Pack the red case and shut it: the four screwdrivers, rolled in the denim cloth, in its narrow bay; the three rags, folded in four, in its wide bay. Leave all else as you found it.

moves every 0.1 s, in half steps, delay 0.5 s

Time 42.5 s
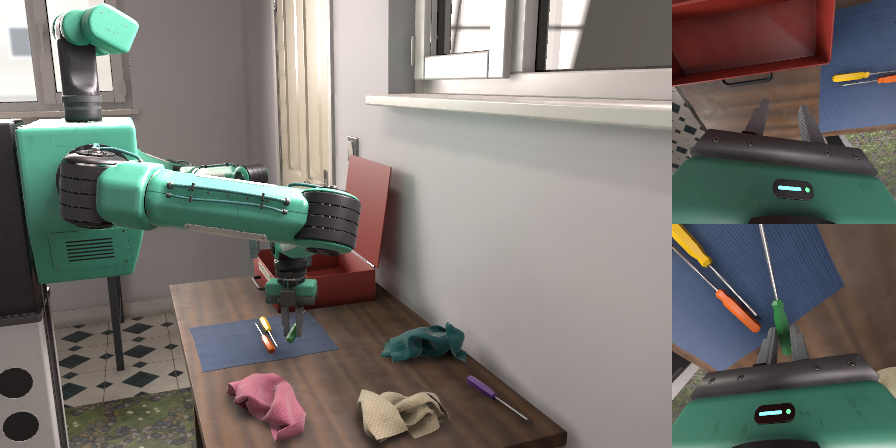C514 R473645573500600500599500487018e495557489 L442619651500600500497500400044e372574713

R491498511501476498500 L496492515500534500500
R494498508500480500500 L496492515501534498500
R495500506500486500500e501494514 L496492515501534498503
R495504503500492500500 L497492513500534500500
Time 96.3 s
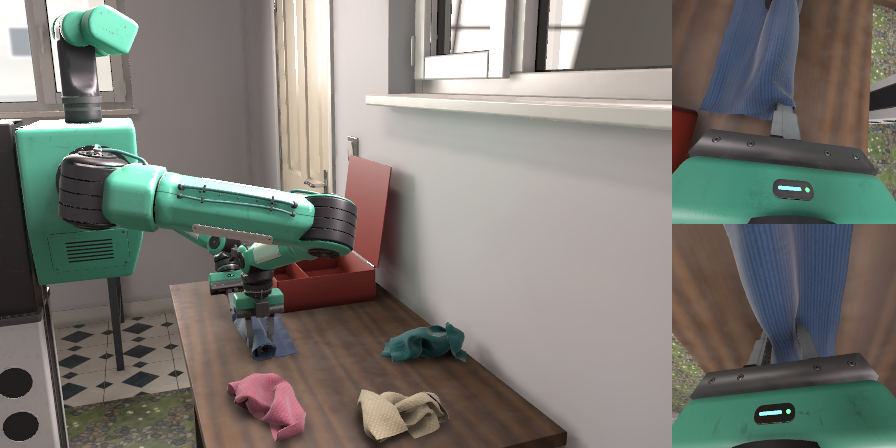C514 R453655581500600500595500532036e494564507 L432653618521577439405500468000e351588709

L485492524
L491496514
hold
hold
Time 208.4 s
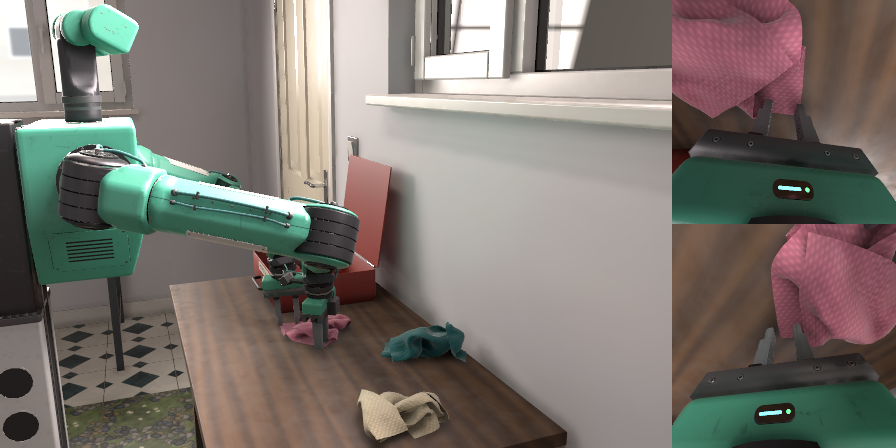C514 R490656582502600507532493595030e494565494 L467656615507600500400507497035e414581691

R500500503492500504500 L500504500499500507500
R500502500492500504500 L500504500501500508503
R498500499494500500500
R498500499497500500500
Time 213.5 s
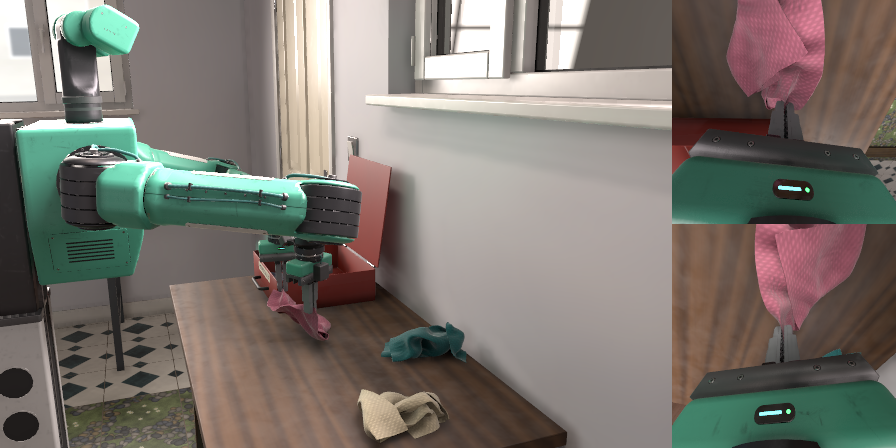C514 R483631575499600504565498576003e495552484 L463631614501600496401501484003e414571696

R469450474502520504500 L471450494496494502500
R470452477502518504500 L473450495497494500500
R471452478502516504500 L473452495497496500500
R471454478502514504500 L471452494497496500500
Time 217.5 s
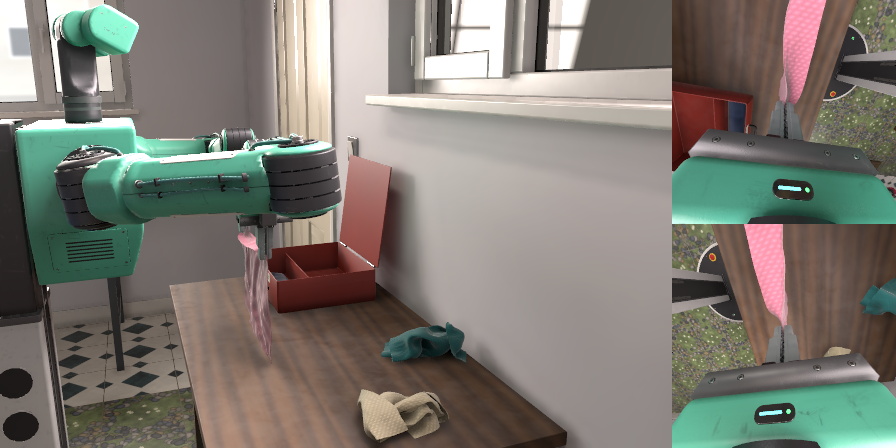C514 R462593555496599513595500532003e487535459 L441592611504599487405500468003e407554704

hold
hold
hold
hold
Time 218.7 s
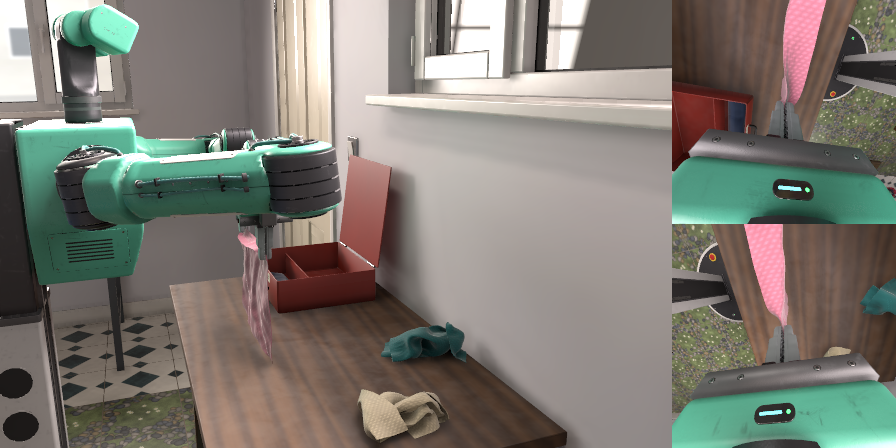C514 R462593555496599513595500532003e487535459 L441592611504599487405500468003e407554704

hold
hold
hold
hold
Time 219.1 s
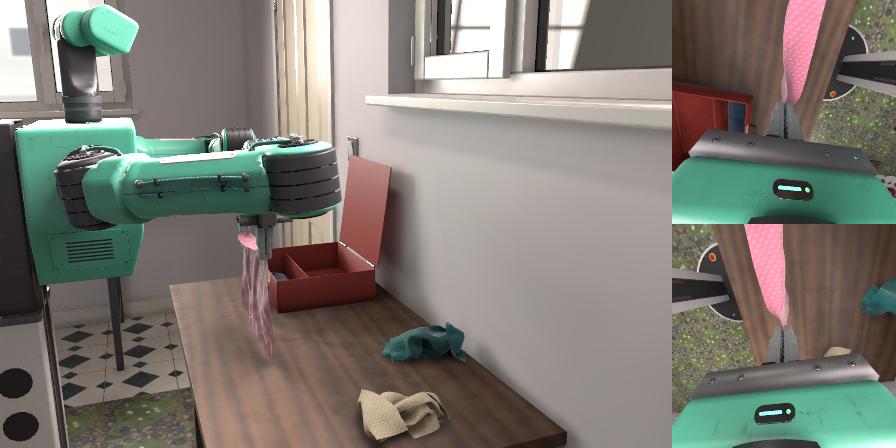C514 R462593555496599513595500532003e487535459 L441592611504599487405500468003e407554704

R498500499 L498500499
R507510504 L506510502
R518520507 L518522507
R523528507 L525528508
R528530508 L526530509501500498500
R532530509e504512508 L529532512
R533532510 L534534513
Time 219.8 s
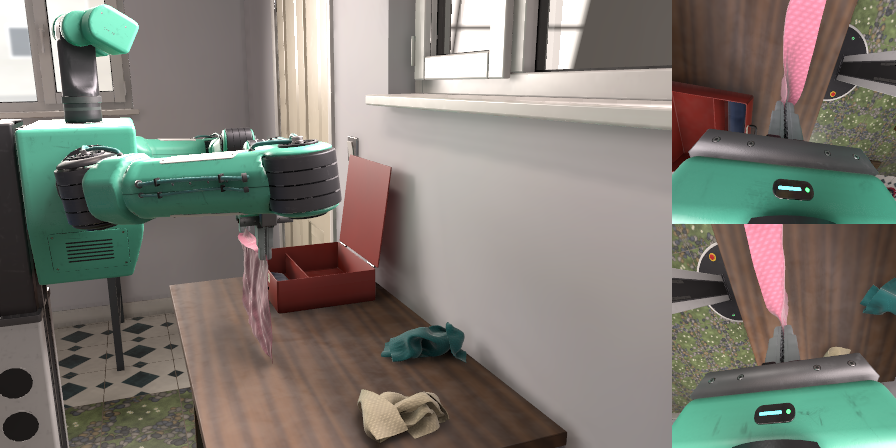C514 R462593555496599513595500532003e487535458 L442593611504599487405500468003e407554704

R537536513 L537536513
R541536514 L541536514
R542536515 L542536515
R544538516 L545538515
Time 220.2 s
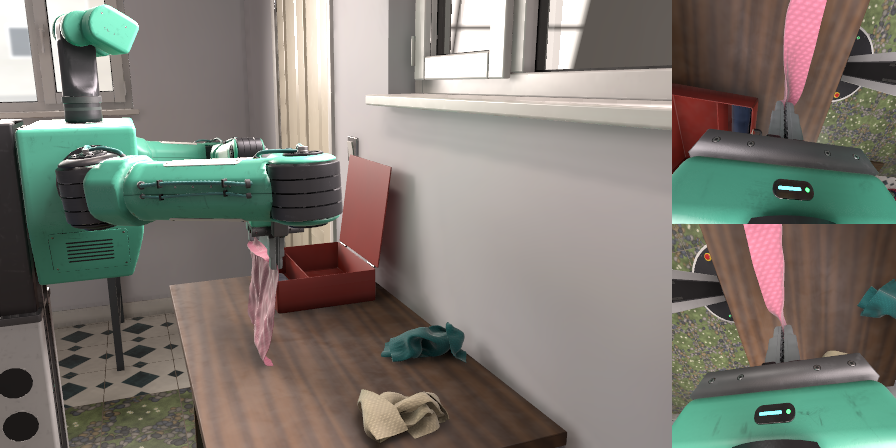C514 R468600557495599513595500532003e487538459 L448599613504599487405500468003e407557703

R542538515 L545538515e508510494
R541536514 L541538514
R541536514e508514522 L538536514
R539536512498500499500 L537536513503500500500
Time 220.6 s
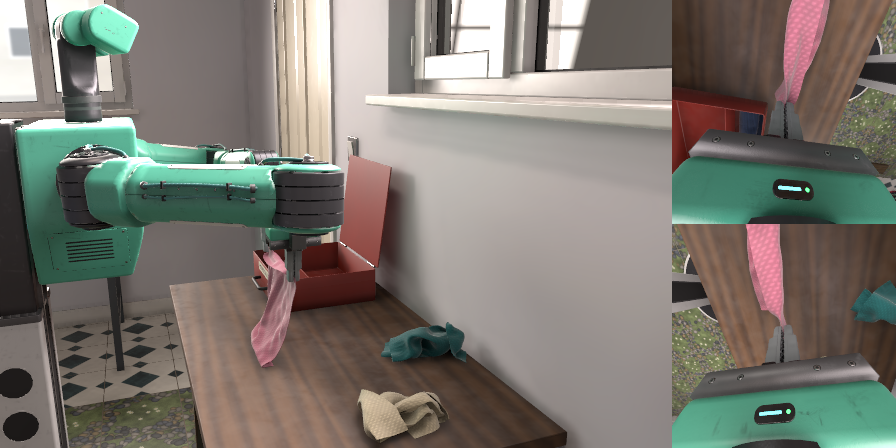C514 R477608560495599513595500532003e488542461 L457608616504599487405500468003e407561703

R537534513 L537534513
R534534513498500499500 L535534511503500500500
R533532510 L532532511
R531530510498502499500 L531530510
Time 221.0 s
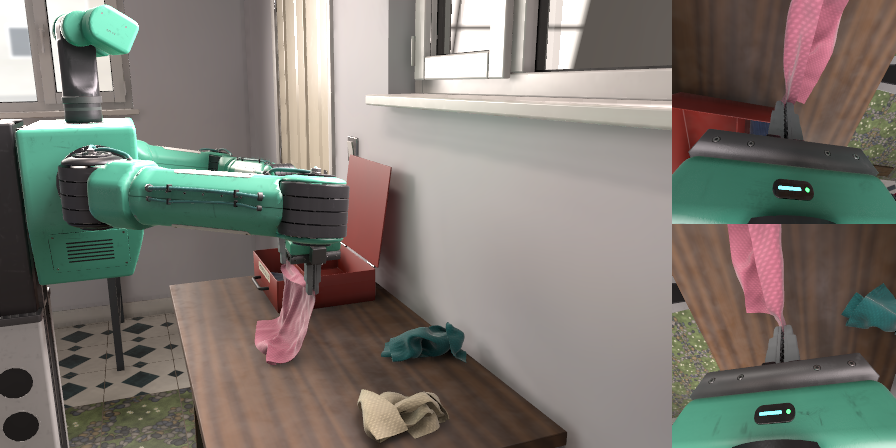C514 R487617564495599513595500532003e490547465 L467617619504599487405500468003e408564701

R526528509497502497500 L528528510503500500500
R525524508 L523524509
R515514504 L513514503
hold
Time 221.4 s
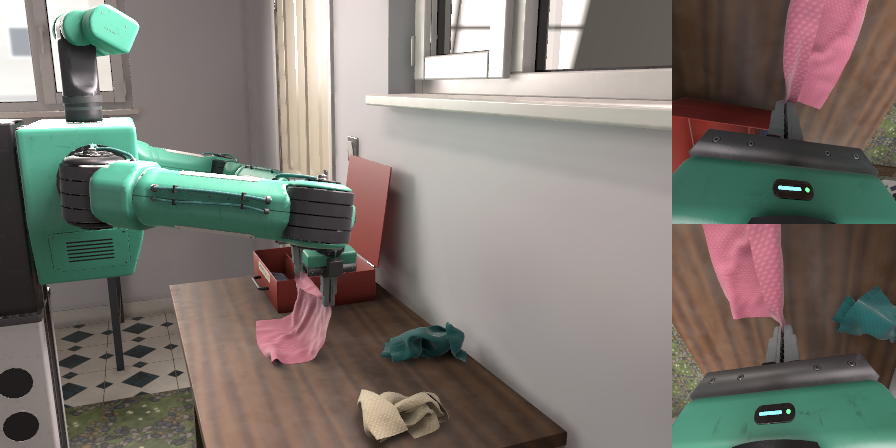C514 R496625567496599511595500532003e491550469 L475625622503599489405500468003e411568699

hold
hold
hold
hold
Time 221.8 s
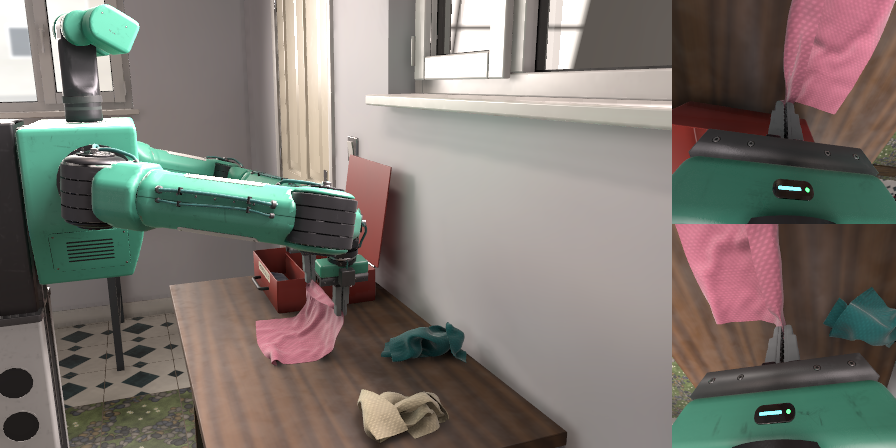C514 R502631569497599510595500532003e492553474 L481631624503599490405500468003e413570696

L500498500
hold
hold
R483498499501500493500 L487502500505500491500
R469500497503502484500 L476506501509502484500
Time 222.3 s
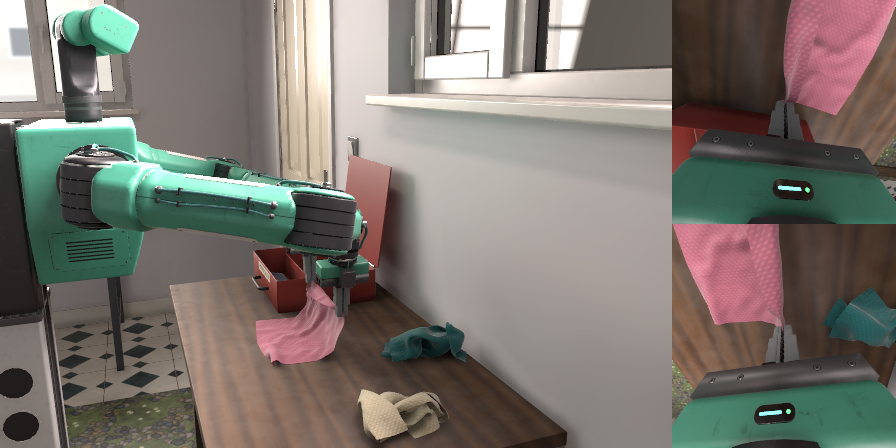C514 R502631569497599510595500532003e492554474 L481631624504599490405500468003e414570696

R463502495504504480500e498494493 L470508501511502481500
R463504495504504480500 L470510501512502479500
R464508496502504479500 L472512500512504479500
R463512495502504479500 L471514497512504479500
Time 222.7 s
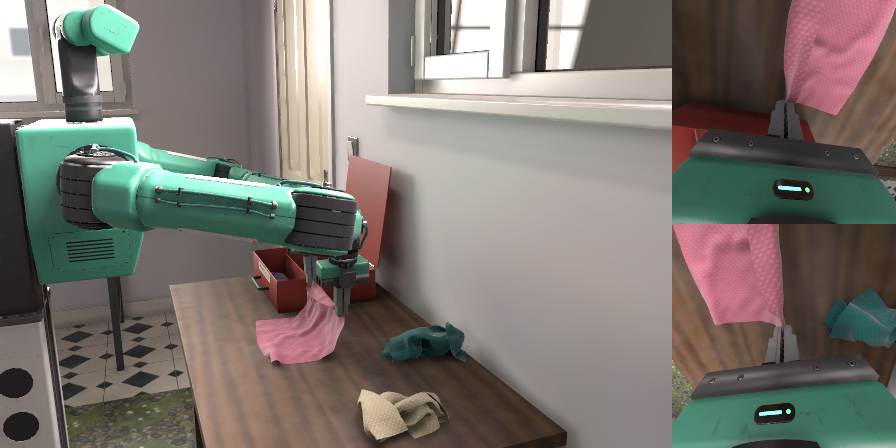C514 R502631569497599510595500532003e492554474 L482631624503599490405500468003e414570696

R460514495505504478500 L469518497512502479500
R460516495507504477500 L467518496511502478500
R460520495506504474500 L467520496511502478500
R460522495505504475500 L469522497512502479500
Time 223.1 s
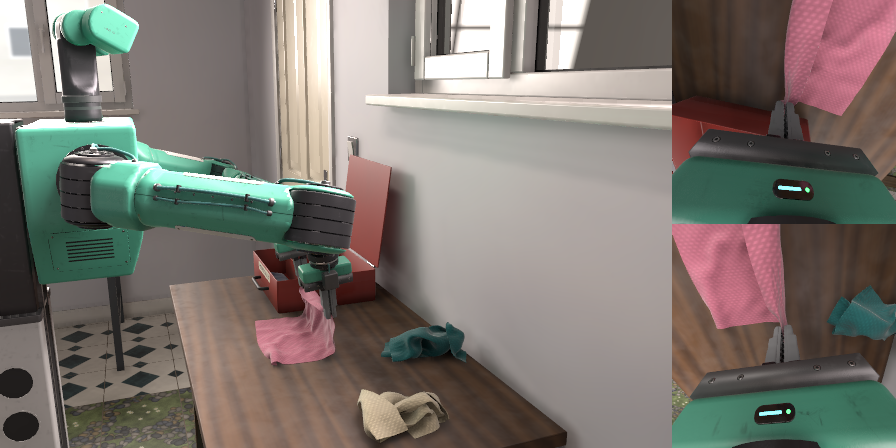C514 R495632568511599513594486530003e492553472 L476633625518598498406516470003e409571699

R464522496505504478500 L473522498511500481500
R470522495504504480500 L474522496510500482500
R471522494504502483500 L475522495509500486500
R471524494504502485500e497532516 L478520495508500488500
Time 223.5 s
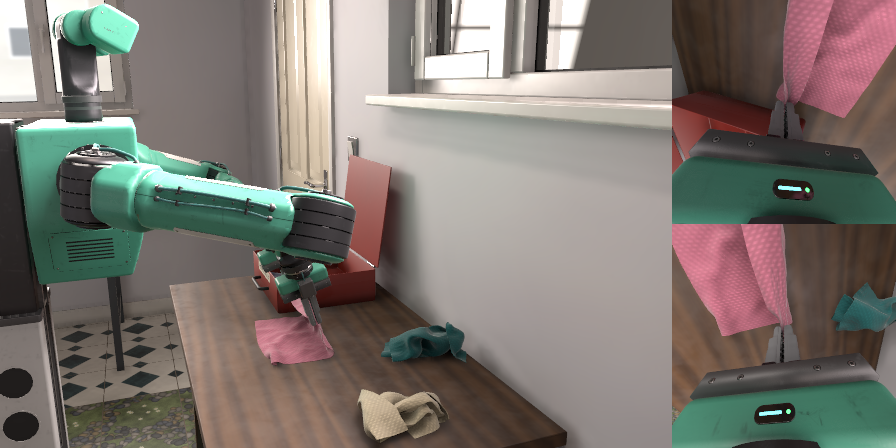C514 R487635567528595516592469526003e491557472 L470637624534594506409534475003e405574700

R474524494503502487500e497530519 L478522495506500490500e495518496
R477524493503502487500e496532517 L480520496506500490500e497516495
R480524496503502487500 L483520496506500490500
R483524496502502488500 L484520497506500490500
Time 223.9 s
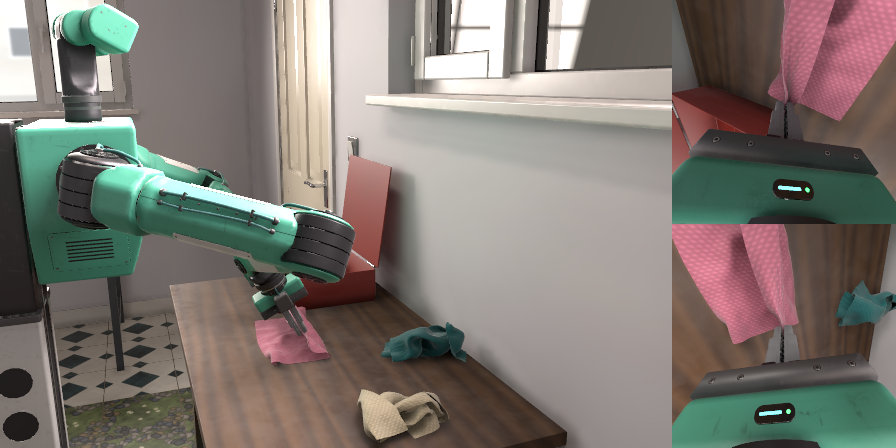C514 R479641566544588518585453521003e491565475 L464642623547587513415549479003e401580700

R485524496501502490500 L487518497506500490500
R488520495502502491500 L490516497505500491500
R493510496502502494500 L494510498
hold
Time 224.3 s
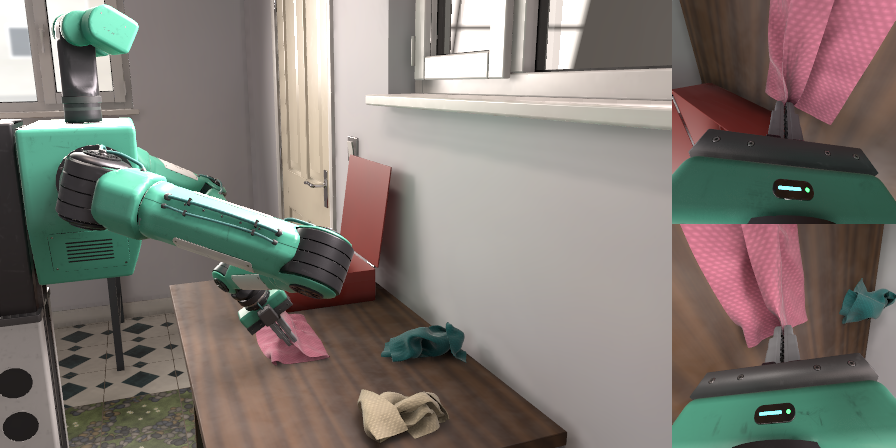C514 R473646565554582520580443519003e490573479 L459647622555582517420557481003e400584699

hold
R494500498 L496502499
R490500497500498500510 L493504499500500500510
R488500498500498500505 L491504498500500500507
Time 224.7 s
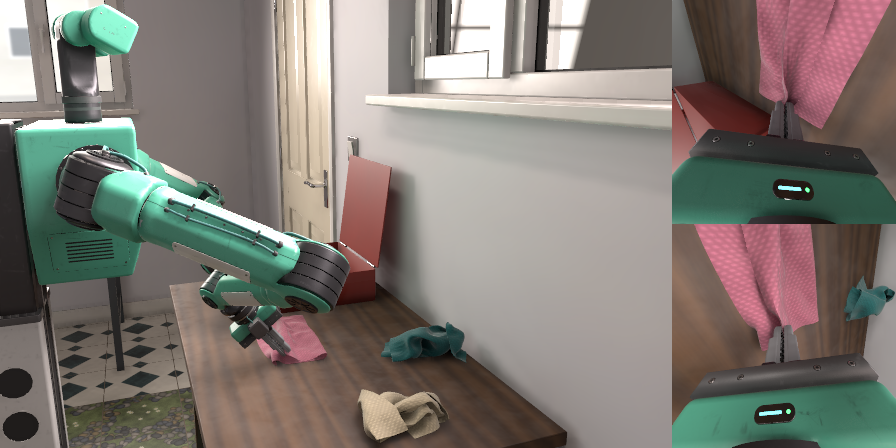C514 R470652564560577520576437516003e488580482 L457651621561577520425564484003e398589697

R491500498500500500507 L491500498500500500505
R491498498 L491498498
R491498498 L490498497501500498504
R487498497500500500503 L483500496
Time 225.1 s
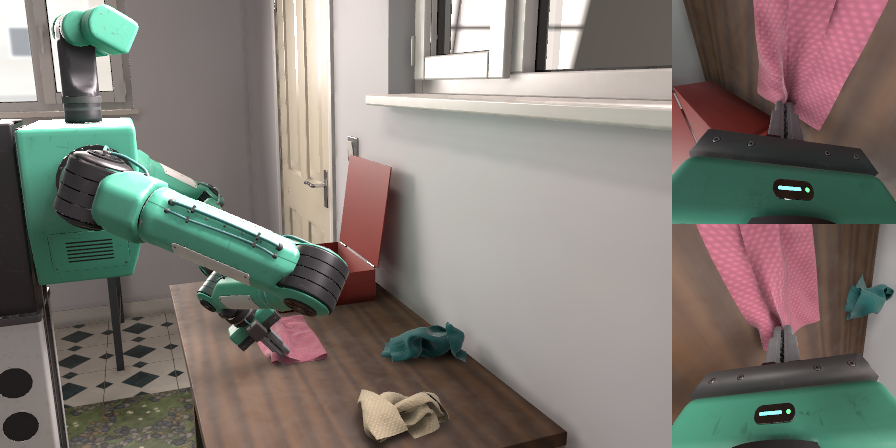C514 R470652564561577520575436516003e488580482 L456652621561577520425564484003e398590697

R481496494500500500504 L477500493
R474496494 L471500494
R468498491 L468502494
R468496491e497510513 L465502492
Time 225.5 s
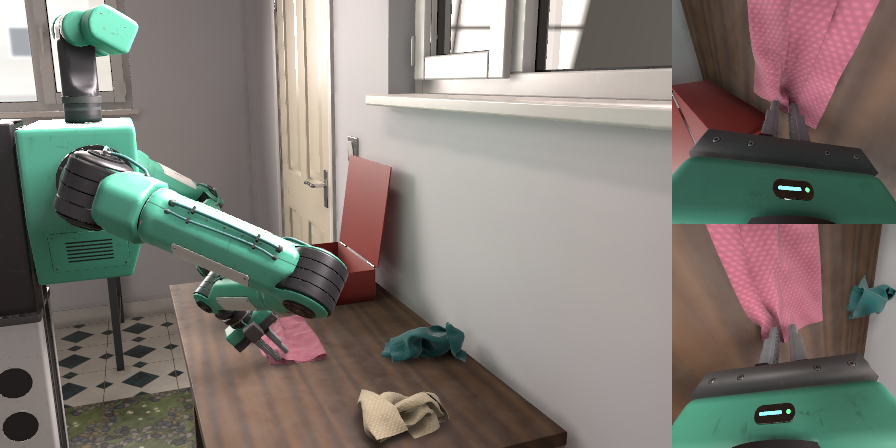C514 R468652563561577521575436516015e488581482 L455653621561577520425564484015e397590697

R471492491500500500507 L464498490499500502507
R475476489493494505500 L467488490495496506500e500498500
R480458486487488512505 L469474487491490511511
R490452487483484514500 L477458483487486512500
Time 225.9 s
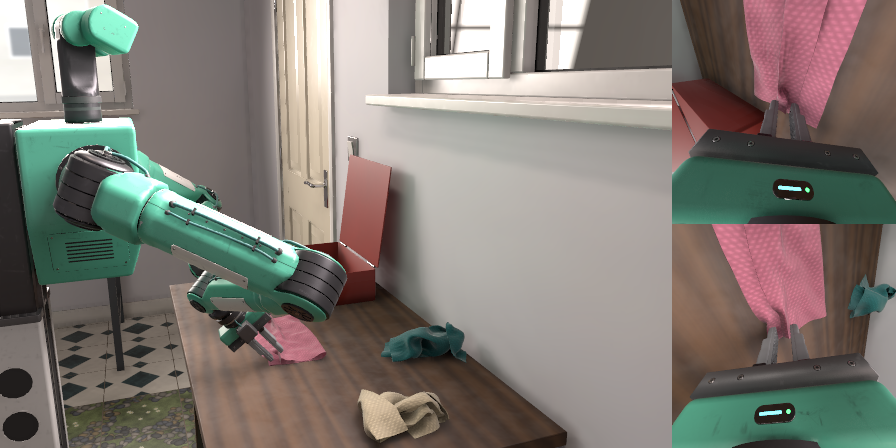C514 R464652562561577521575436516019e487583483 L450652620561576521425564484018e396592697

R499454489481480516503 L487448481484482513504
R508456491481478516500 L497448479481478513500
R516458493483478514503 L502454479481476513504
R524464497484478513500e512426479 L508460478483476511500
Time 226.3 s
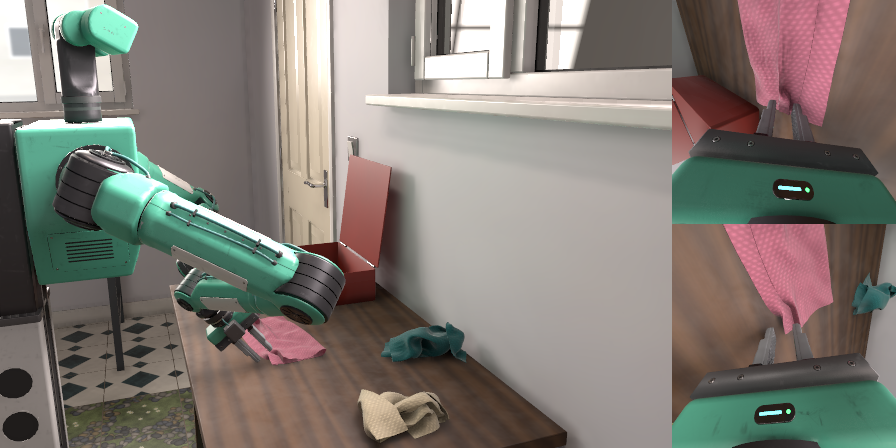C514 R458649560559578520576438519026e487584484 L443651618560578520424563482024e394593697

R530466499485478511503 L514462478484476510503
R535470498485480511500 L518466479484478510500
R535474498487482510500 L521470481487482510500e526496485
R521484500492490506500 L513482488492488506500e518494491
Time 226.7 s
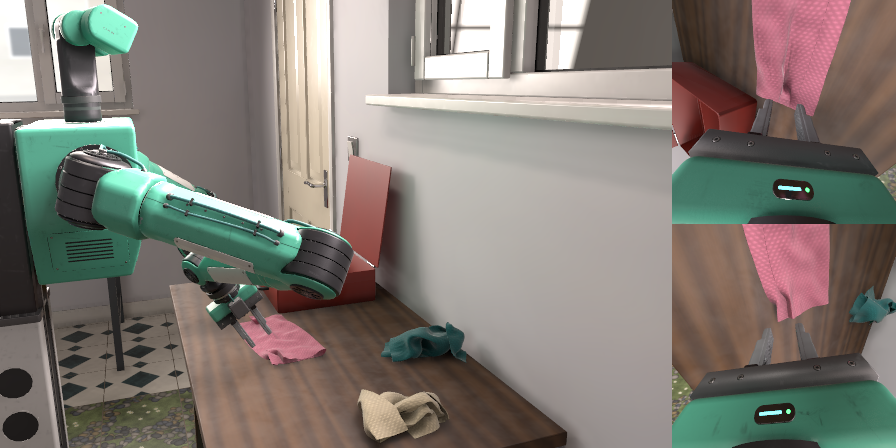C514 R457639558547587517578451538034e491571481 L440641614549585517422552464034e397593696

hold
hold
hold
hold
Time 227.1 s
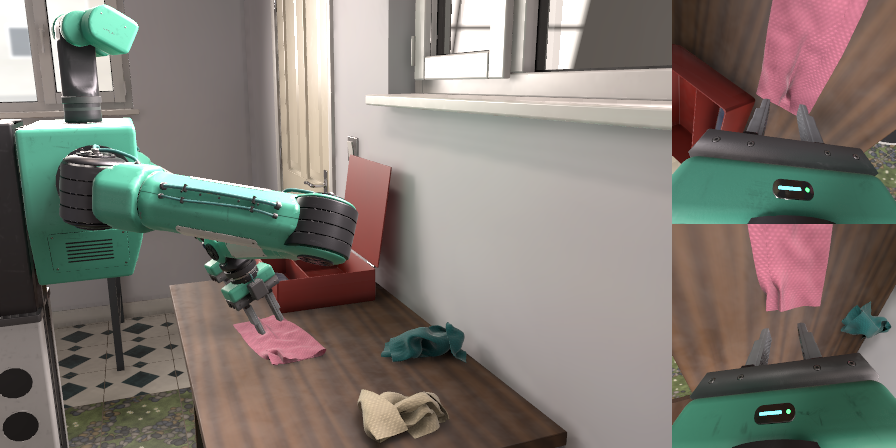C514 R464632558536593513574464556040e493556476 L443633610538591513427539445041e402594692

hold
R502510507499508507500 L498506509499508507500
R506522515500516516497 L496514517498516514504
R504528519500522518500 L495520522499518517500
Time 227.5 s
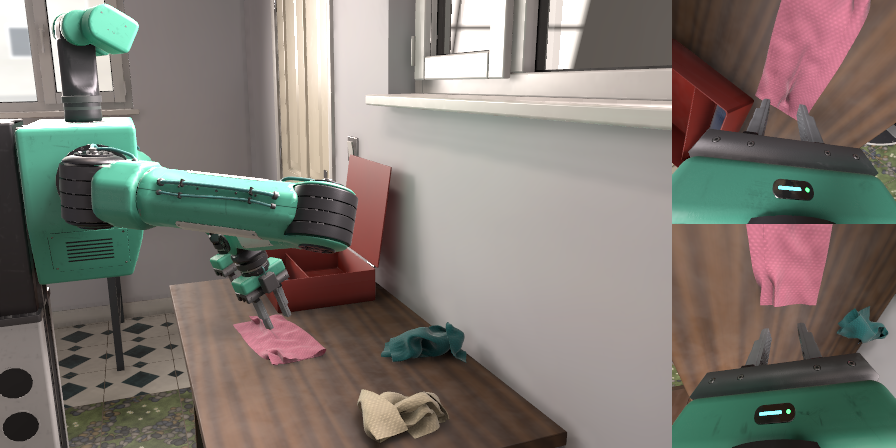C514 R467630558532594511573468561040e493552474 L445631608535593512429535439041e404593691

R504530519500522518497 L496522520499520520505
R503532515499524520500 L494522519498522521500
R502532513499524520500 L494524516498522521500
R502534510499520517500 L494526513498522521500
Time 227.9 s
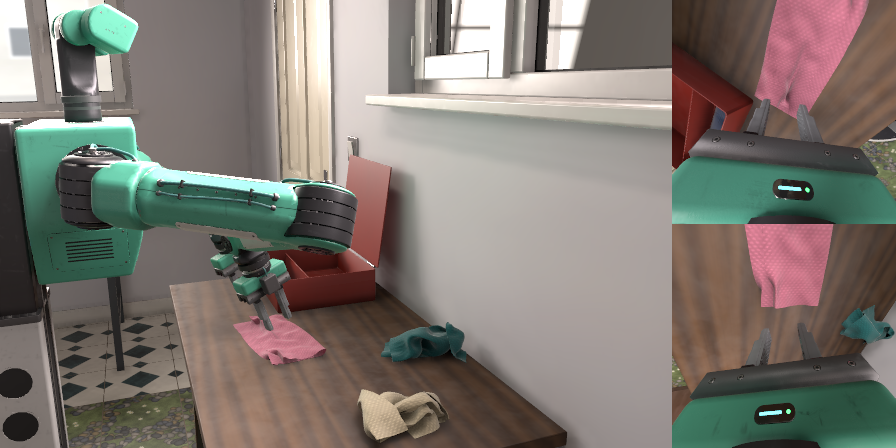C514 R468632559529595509576471558040e493553475 L445632609532594510425532443041e403593692

R501532508498516514497 L494528510497520519500
R500532506498510512500 L495528509498514514500
R500532503498506509500 L498528506498510509500
R499530502499506507500 L497530503499508507500
